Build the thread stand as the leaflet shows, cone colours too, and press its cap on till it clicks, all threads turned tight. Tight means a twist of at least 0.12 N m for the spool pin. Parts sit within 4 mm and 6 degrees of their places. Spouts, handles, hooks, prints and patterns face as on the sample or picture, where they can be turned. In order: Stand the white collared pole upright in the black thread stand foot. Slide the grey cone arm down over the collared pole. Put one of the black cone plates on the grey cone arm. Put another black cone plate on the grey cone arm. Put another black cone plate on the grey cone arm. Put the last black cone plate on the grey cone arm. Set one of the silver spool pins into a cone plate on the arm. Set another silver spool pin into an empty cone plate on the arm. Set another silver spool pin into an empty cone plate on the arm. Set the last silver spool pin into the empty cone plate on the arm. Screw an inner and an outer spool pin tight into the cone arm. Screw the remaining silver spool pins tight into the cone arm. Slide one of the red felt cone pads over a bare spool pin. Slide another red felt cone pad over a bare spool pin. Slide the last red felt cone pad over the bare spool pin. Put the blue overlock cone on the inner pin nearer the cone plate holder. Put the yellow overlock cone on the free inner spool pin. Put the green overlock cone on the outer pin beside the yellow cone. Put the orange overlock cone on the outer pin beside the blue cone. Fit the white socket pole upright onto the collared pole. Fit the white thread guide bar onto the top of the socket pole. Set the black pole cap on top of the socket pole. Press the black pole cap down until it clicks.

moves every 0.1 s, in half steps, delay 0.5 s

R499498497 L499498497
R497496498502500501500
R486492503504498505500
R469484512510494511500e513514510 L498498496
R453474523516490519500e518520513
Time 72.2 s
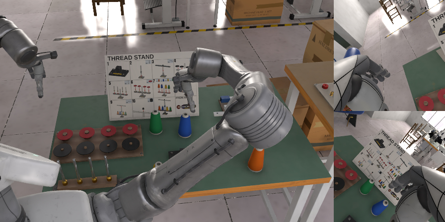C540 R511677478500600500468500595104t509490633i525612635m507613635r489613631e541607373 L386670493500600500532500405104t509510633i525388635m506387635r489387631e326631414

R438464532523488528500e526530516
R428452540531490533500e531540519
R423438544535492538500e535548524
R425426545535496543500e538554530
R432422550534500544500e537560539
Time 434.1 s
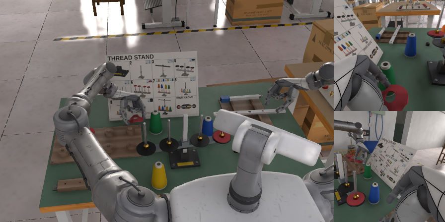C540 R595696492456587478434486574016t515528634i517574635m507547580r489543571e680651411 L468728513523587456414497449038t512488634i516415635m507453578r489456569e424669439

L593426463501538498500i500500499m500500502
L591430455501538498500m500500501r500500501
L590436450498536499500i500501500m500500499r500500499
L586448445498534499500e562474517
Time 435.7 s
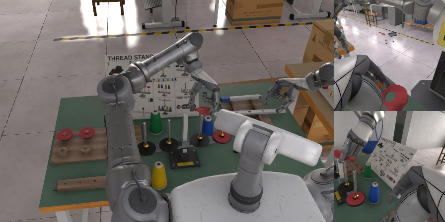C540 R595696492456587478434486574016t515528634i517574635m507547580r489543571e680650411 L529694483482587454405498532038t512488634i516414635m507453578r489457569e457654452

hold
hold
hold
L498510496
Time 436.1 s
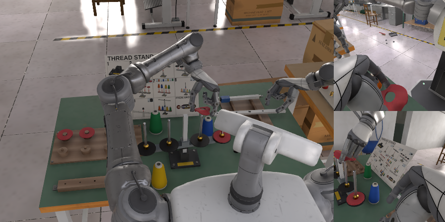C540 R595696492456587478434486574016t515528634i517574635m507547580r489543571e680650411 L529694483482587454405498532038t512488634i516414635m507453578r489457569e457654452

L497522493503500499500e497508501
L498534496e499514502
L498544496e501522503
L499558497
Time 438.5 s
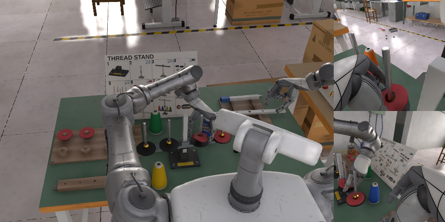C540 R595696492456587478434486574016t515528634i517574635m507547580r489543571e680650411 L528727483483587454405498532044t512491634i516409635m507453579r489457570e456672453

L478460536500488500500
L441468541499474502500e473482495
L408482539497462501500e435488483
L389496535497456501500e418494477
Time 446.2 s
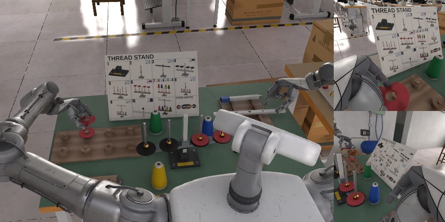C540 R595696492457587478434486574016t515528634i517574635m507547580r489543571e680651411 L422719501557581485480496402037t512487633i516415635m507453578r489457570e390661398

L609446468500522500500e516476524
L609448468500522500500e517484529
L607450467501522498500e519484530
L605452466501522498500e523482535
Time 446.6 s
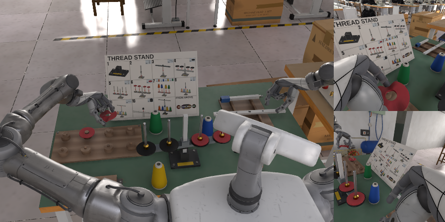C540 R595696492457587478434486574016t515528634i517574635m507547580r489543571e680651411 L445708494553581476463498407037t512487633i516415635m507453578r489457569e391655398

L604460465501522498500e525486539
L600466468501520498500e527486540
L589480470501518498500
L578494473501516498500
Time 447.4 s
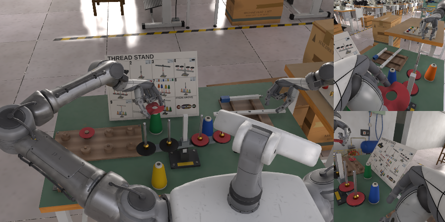C540 R595696492456587478434486574016t515528634i517574635m507547580r489543571e680651411 L490690480543582462435499424037t512487633i516415635m507453578r489457569e399646410

L499500497
hold
hold
hold
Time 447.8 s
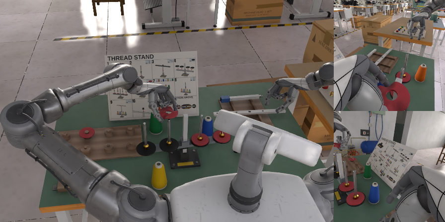C540 R595696492456587478434486574016t515528634i517574635m507547580r489543571e680651411 L498694478541581459431499428037t512487633i516415635m507453578r489457569e402648414

hold
hold
L497500498
L495500497
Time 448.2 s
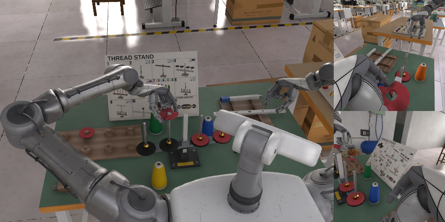C540 R595696492456587478434486574016t515528634i517574635m507547580r489543571e680651411 L498694478541582459431499428037t512487633i516415635m507453578r489457569e402648414

hold
hold
hold
L499508497
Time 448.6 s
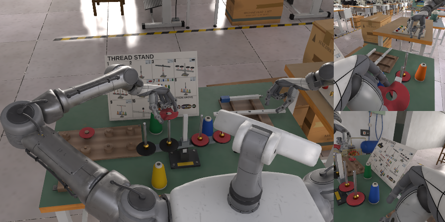C540 R595696492456587478434486574016t515528634i517574635m507547580r489543571e680651411 L498694478541582459431499428037t512487633i516415635m507453578r489457569e402649414

L500520496
L500532496501500498500
L499542497
L498558499e503522511
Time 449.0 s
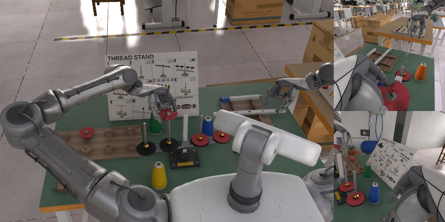C540 R595696492456587478434486574016t515528634i517574635m507547580r489543571e680651411 L497694477541582459431499428037t512487633i516415635m507453578r489457569e401649414

L500572500
L500576500
L499572497
L499562497
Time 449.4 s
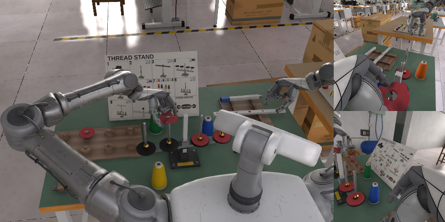C540 R595696492456587478434486574016t515528634i517574635m507547580r489543571e680651411 L498701477542581460431499428037t512487633i516415635m507453578r489457569e401652414

L499550497
L498538499e507514511
L498526499e505510508
L499512497
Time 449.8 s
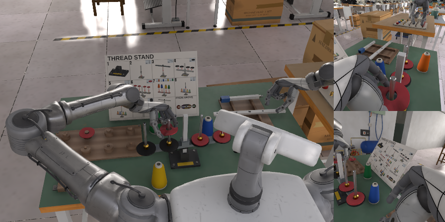C540 R595696492456587478434486574016t515528634i517574635m507547580r489543571e680651411 L498717478542581459431499428037t512487633i516415635m507453578r489457569e401659416

L499504497
hold
hold
hold
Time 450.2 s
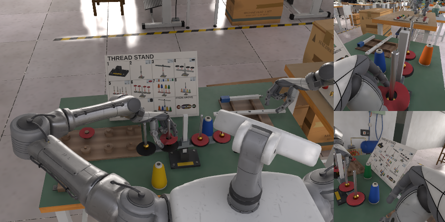C540 R595696492456587478434486574016t515528634i517574635m507547580r489543571e680651411 L498726478542581459431499428037t512487633i516415635m507453578r489457569e402663418

Lt500501500i500499500
Lt499504500i500494500m500500501r500500501
Lt499508500i500489500m500500502r500500502
Lt499508500i500489500m500500503
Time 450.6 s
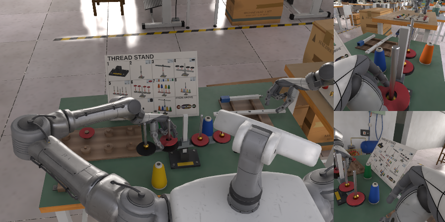C540 R595696492456587478434486574016t515528634i517574635m507547580r489543571e680651411 L498727478542581460431499428037t512487633i516415635m507453578r489457569e402663418

Lm500500502r500500502
Lr500500501
hold
hold
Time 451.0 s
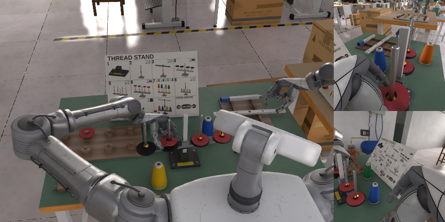C540 R595696492456587478434486574016t515528634i517574635m507547580r489543571e680651411 L498727478542581460431499428044t512491634i516409635m507453579r489457570e402663418

L491488506
L478472520
L463468541500498500500
L449480563501494503500
L435496575501490503500e513512520
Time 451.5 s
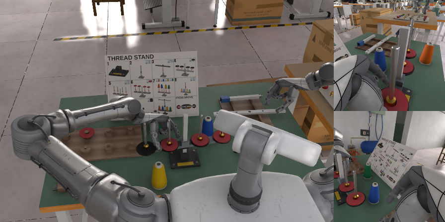C540 R595696492456587478434486574016t515528634i517574635m507547580r489543571e680651411 L498727478542581460431499428052t511496634i516402635m507453580r489457571e402663418

L419512577501488503500e511518516
L407520567502486504500e505520508
L397522552502486504500e498522499
L388520537501486506500e494516491
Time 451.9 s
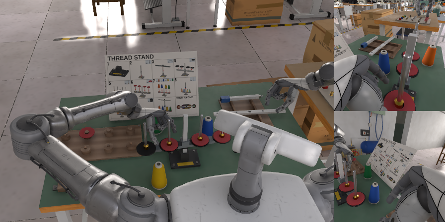C540 R595696492456587478434486574016t515528634i517574635m507547580r489543571e680651411 L492722484542582460432499427052t511496634i516402635m507453580r489457571e402663418

L384518527500484504500e492514490
L383516522501484503500e491516492
L381512521502484504500e493514493
L381510518502484504500e496514495
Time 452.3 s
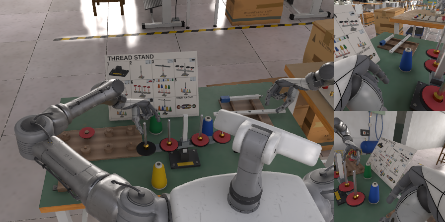C540 R595697492456587478434486574016t515528634i517574635m507547580r489543571e680651411 L474725500544583464439498421052t511496634i516402635m507453580r489457571e403667419

L382508516502482504500e498512499
L385510518502482504500
L389514521504482505500
L402522517504484505500
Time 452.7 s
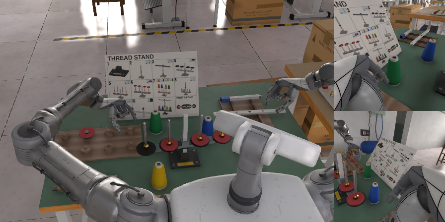C540 R595696492456587478434486574016t515528634i517574635m507547580r489543571e680651411 L449729507546584470448497414052t511496634i516402635m507453580r489457571e400670416

L423534514502486504500
L454544509502490504500
L481544505
L498532499
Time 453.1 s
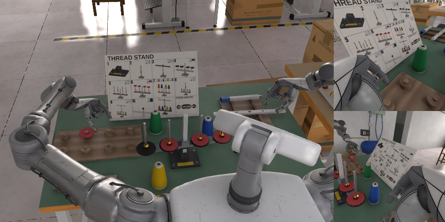C540 R595696492457587478434486574016t515528634i517574635m507547580r489543571e680651411 L423732511547585477460498408052t511496634i516402635m507453580r489457571e400673416

L504514498
hold
L501498498
hold
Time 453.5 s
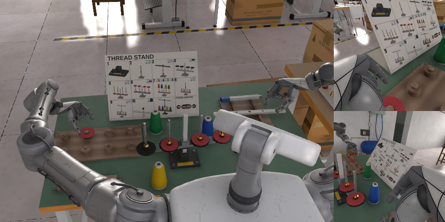C540 R595696492457587478434486574016t515528634i517574635m507547580r489543571e680651411 L409740515547586483468499405052t511496634i516402635m507453580r489457571e404679420

hold
hold
hold
hold
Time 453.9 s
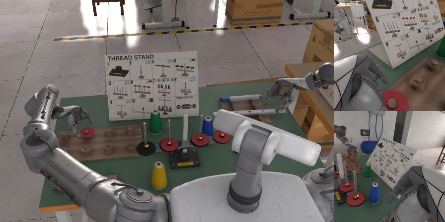C540 R595696492457587478434486574016t515528634i517574635m507547580r489543571e680651411 L409743515547587483468499405052t511496634i516402635m507453580r489457571e404681420

L504498498
hold
L502496497
Le506496509
hold
L499500497t500498500i500502500
L500510496t500497500m500500499r500500499
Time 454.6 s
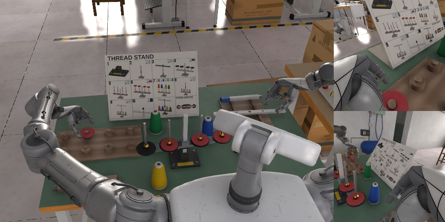C540 R595696492457587478434486574016t515528634i517574635m507547580r489543571e680651411 L409743515547587483468498405052t511496634i516402635m507453580r489457571e404680420

L500518496m500500498
L500520496t500499500m499500500r500500501
L500516496m500500501r500500501
L502510497
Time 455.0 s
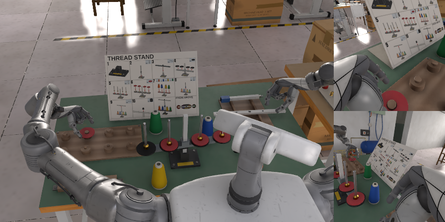C540 R595696492457587478434486574016t515528634i517574635m507547580r489543571e680651411 L409743515547587483468499405052t511496634i516403635m507453580r489457571e404680421

L502502497
hold
hold
Lt501496500i500503500
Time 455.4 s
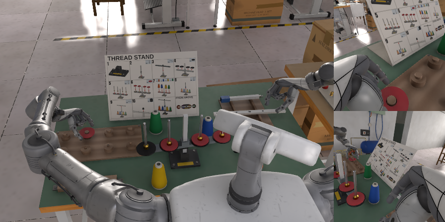C540 R595696492457587478434486574016t515528634i517574635m507547580r489543571e680651411 L409747514547587483469499405049t511493634i516404635m506453580r489457572e405682421

L499496497t501494500i500505500
Li500505500
Lt501495500i500505500
L501498498t500499500i500501500
L501500498t500499500i500501500m500500499r500500499
Lt500501500i500501500m500500499
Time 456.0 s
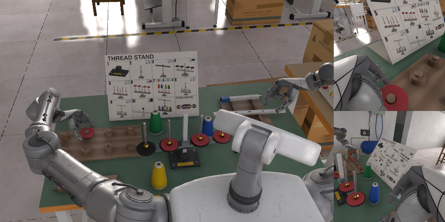C540 R595696492457587478434486574016t515528634i517574635m507547580r489543571e680651411 L409748514547587483468498405046t512492634i516406635m507453580r489457572e405682421

L502500497
Li500502500
L499500497t500499500m500500499r500500499
hold
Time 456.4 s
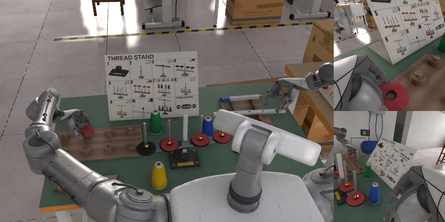C540 R595696492457587478434486574016t515528634i517574635m507547580r489543571e680651411 L409748514547587483468499405039t512487634i516410635m507453580r489457572e405683421

Lm500500501r500500501
Li500502500m500500501r500500501
Lm500500499r500500499
L502492497
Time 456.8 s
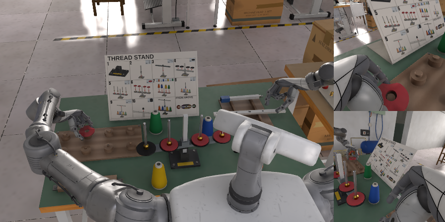C540 R595696492457587478434486574016t515528634i517574635m507547580r489543571e680651411 L409748514547587483468499405039t512488634i516412635m507453579r489457571e405683421

L502470497i500499500m500500501r500500501
L505444496i500501500m500500501r500500501
L517418487e476450478
L530402478t500499500i500499500m500500501e468436464
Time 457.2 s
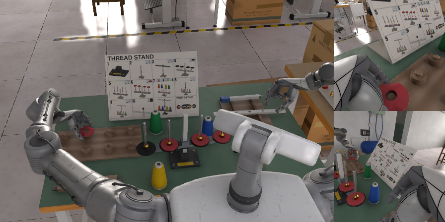C540 R595696492457587478434486574016t515528634i517574635m507547580r489543571e680651411 L409748514547587483468498405037t513487634i516413635m507453580r489457571e405683421

L548400468i500501500m500500499
L563408459r500500499
L573416454i500501500
L578428450m500500499r500500499
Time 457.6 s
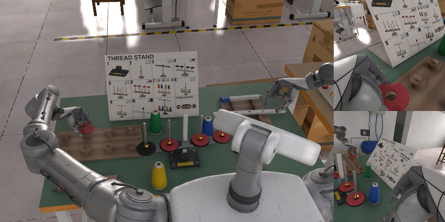C540 R595696492457587478434486574016t515528634i517574635m507547580r489543571e680651411 L409741514547587483469498405037t513486634i516414635m507453580r489457571e401676417

L583434445e483450455
L589438444e489452458
L590444442e492462464
L590450442501502498500i500499500e496464469
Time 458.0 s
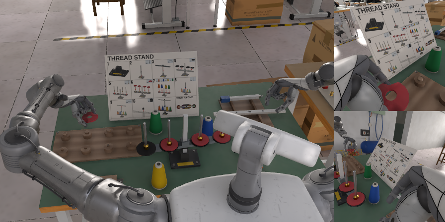C540 R595696492456587478434486574016t515528634i517574635m507547580r489543571e680651411 L421720507546587483469499405036t513486634i516415635m507453579r489457570e393662404

L591448444e498468473
L591450444e499474478
L589450444e501476484
L583452445i500501500e503476488
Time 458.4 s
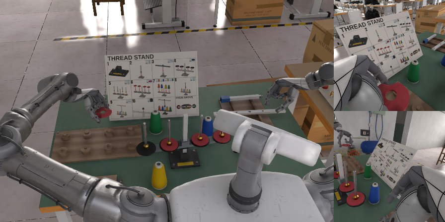C540 R595696492456587478434486574016t515528634i517574635m507547580r489543571e680651411 L439707496546587484469499405036t513486634i516415635m507453578r489457570e390652394

L575466450e503482495
L566482458e503490502
L543506472e501498506
L521522485
